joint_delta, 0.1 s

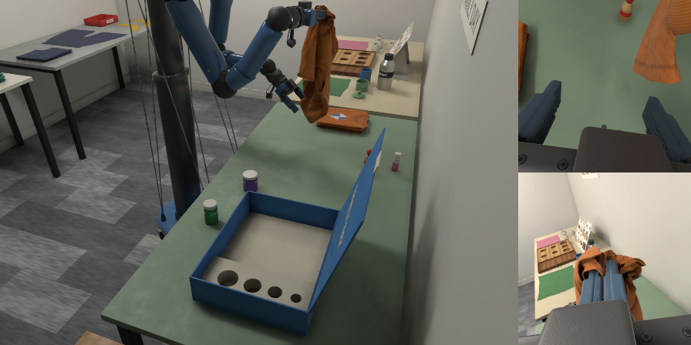R joints 2 22 124 70 -83 -31, 543 -24 589, 38 92 -9, 92 -38 0, 6. L joints -19 -22 116 -7 -42 9, 457 107 179, 76 -17 -62, -23 -97 -1, 94. Torso joints 801. Base. Camera 855 -1454 881, -30 78 -55, 94 35 -1

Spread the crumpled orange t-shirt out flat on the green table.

R499507487500503495494 L463501460406587606493 B500500500
